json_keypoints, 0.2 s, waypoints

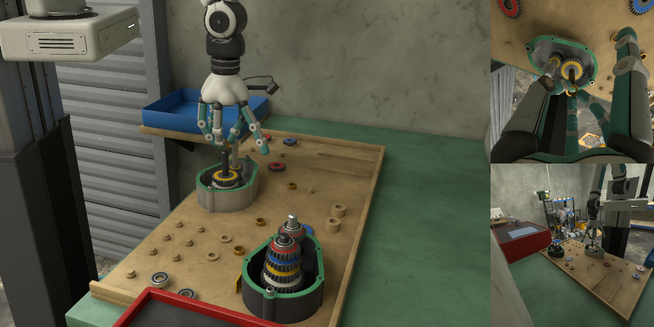R 426 -114 157, -3 -1 -100, -73 -68 3, 17, tips 0 -16 147, 97 -31 142, 9 14 146, -10 14 147, -90 -29 145. Base. Camera 527 -1002 527, -6 90 -43, 100 6 0
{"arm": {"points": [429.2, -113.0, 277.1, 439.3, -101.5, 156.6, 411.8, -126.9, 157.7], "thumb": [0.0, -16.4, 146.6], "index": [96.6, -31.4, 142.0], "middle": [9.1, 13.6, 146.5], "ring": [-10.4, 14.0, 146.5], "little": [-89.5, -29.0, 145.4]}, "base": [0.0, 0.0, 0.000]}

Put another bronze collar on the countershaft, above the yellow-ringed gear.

{"arm": {"points": [433.4, -111.3, 274.3, 434.1, -106.4, 153.8, 417.7, -121.6, 155.2], "thumb": [0.0, -9.2, 143.1], "index": [96.3, -31.3, 142.2], "middle": [4.8, 9.1, 143.5], "ring": [-6.1, 8.2, 143.7], "little": [-89.5, -28.9, 145.4]}, "base": [0.0, -0.1, 0.000]}
